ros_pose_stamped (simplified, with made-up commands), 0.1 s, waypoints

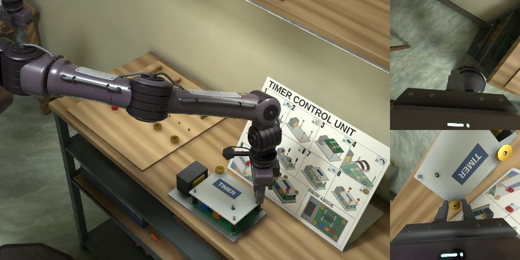R 301 -736 88, 0 0 -100, 88 48 0, 32. L 553 248 136, 0 0 -100, 0 -100 0, 0. Base. Camera -771 -1091 1307, 67 34 -66, 45 -89 0
right_pose: {position: {x: 0.3013, y: -0.7361, z: 0.0879}, orientation: {x: -0.511, y: -0.859, z: -0.001, w: 0.001}}
right_gripper: {position: 0.0320}
left_pose: {position: {x: 0.5533, y: 0.2483, z: 0.1355}, orientation: {x: -1.000, y: 0.001, z: -0.001, w: 0.000}}
left_gripper: {position: 0.0000}
base: {forward: 0.0000, left: 0.0000, turn_left: 0.000}

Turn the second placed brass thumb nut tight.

right_pose: {position: {x: 0.3013, y: -0.7362, z: 0.0874}, orientation: {x: -0.198, y: -0.980, z: -0.001, w: -0.002}}
left_pose: {position: {x: 0.5532, y: 0.2483, z: 0.1355}, orientation: {x: -1.000, y: 0.001, z: -0.001, w: -0.001}}
left_gripper: {position: 0.0001}
base: {forward: 0.0001, left: 0.0005, turn_left: 0.000}
